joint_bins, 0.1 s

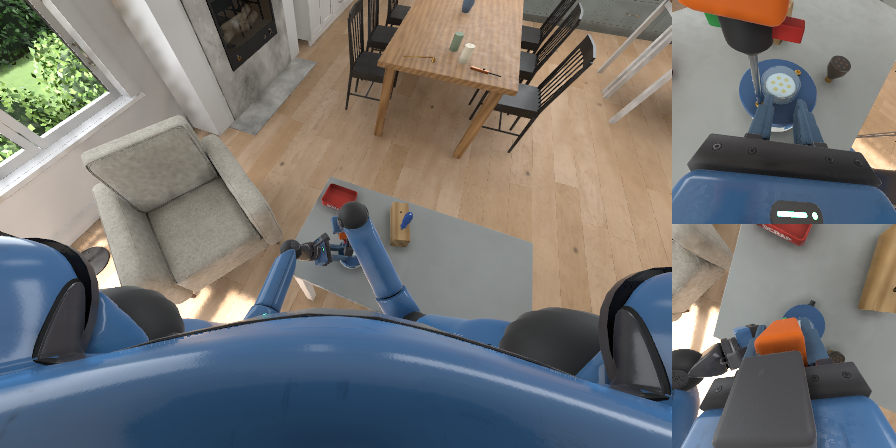R joints -32 3 114 -6 -97 16, 456 -8 230, 34 9 -94, 24 -97 0, 46. L joints -9 -6 81 59 -63 89, 414 -8 83, 20 -81 -56, -97 -24 -1, 30. Torso joints 805. Base. Camera 92 2 932, 47 2 -88, 5 -100 0

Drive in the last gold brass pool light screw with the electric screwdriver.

129 127 125 128 131 128 98 128 129 127 128 128 128 82 128 128 128 128
